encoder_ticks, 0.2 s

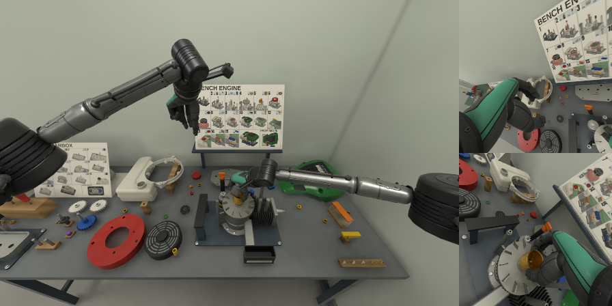R joints 73 39 -95 100 50 -46 39, 491 -36 199, 0 -1 -100, 81 59 -1, 38, tips 15 20 124, 25 73 125, 7 73 125, -10 43 56, -22 42 51. L joints 89 30 -70 93 50 -109 84, 545 124 471, 1 0 -100, -83 -56 -1, 41, tips 15 -19 124, 24 -75 125, 6 -75 125, -10 -40 66, -22 -39 59. Torso joints 387. Base. Head 0 35. Camera 95 1 701, 80 0 -59, 0 -100 0
2883,2488,971,3186,2622,1521,2493,38,15,20,124,25,73,125,7,73,125,-10,43,56,-22,42,51,3064,2385,1257,3110,2613,803,2999,41,15,-19,124,24,-75,125,6,-75,125,-10,-40,66,-22,-39,59,387,0,0,2048,2049,2452

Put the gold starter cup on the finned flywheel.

2852,2453,996,3207,2479,1363,2778,24,17,45,117,22,59,122,6,59,121,-11,43,55,-21,42,52,3064,2385,1257,3110,2613,803,2999,41,15,-19,125,24,-75,125,6,-75,125,-10,-40,66,-21,-39,59,387,0,0,2048,2050,2451
